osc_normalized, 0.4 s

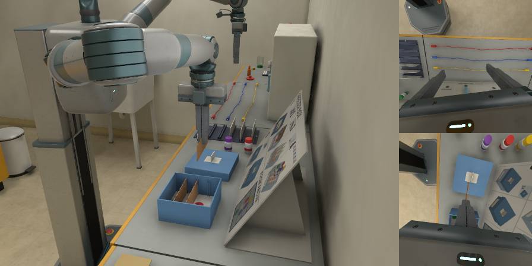R 454 -260 139, 0 1 -100, 98 -17 0, 1. L 560 447 242, 0 0 -100, 0 100 0, 128. Base. Camera 520 -1123 539, -8 91 -40, 100 8 -1

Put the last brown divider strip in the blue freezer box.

[0.050, -0.640, -0.043, 0.000, 0.000, 0.000, 1.00, 0.000, -0.002, 0.001, 0.000, 0.000, 0.000, -1.00, 0.000, 0.000, 0.000]
